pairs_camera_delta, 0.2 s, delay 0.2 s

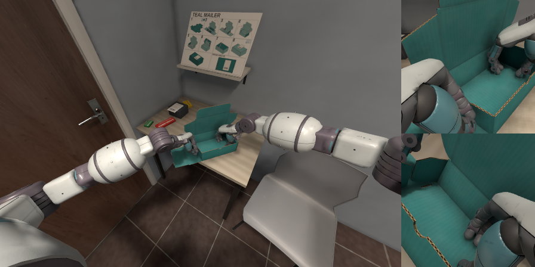R 145 58 846, -1 72 69, -68 -52 52, 37, tips 21 33 151, 29 92 154, 6 89 154. L -31 99 751, 44 70 57, -13 68 -72, 0, tips 20 -48 153, 26 -64 155, 9 -55 84. Base. Head 18 44. Camera 1427, 0 -72 -69

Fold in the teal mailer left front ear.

R: position x=+5 y=+23 z=+16 rotation rx=-1.4 ry=+0.9 rz=-1.2 grip=+8 thumb thumb_x=+1 thumb_y=-7 thumb_z=+2 index index_x=+0 index_y=-1 index_z=+1 middle middle_x=-1 middle_y=+2 middle_z=+1 | L: position x=+36 y=-17 z=+22 rotation rx=-0.1 ry=-0.1 rz=+0.0 grip=+1 thumb thumb_x=+1 thumb_y=-2 thumb_z=-1 index index_x=+0 index_y=+1 index_z=+0 middle middle_x=+0 middle_y=+0 middle_z=+0 | base forward=+0 left=+0 turn_left=+0.0
